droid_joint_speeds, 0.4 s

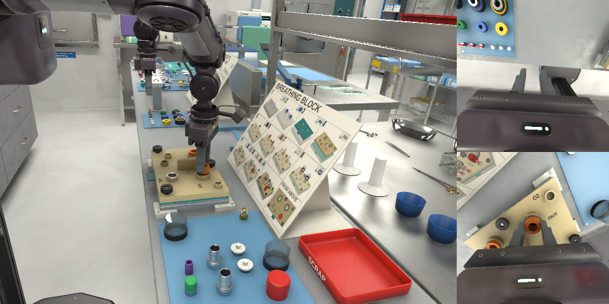R joints 92 21 -114 91 -67 1 9, 471 -73 938, 0 0 -100, -48 -88 0, 32. L joints 118 85 -125 118 -82 -2 -58, 368 388 1021, 0 0 -100, 0 -100 0, 27. Torso joints 834. Base. Camera 297 -837 1321, 27 87 -40, 96 -28 6

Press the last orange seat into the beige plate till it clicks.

[-0.12, 0.05, 0.17, -0.01, -0.12, -0.13, 0.92, 1.00, 0.00, 0.00, 0.00, 0.00, 0.00, 0.00, 0.00, 0.76, 0.000, 0.000, 0.000, 0.000]
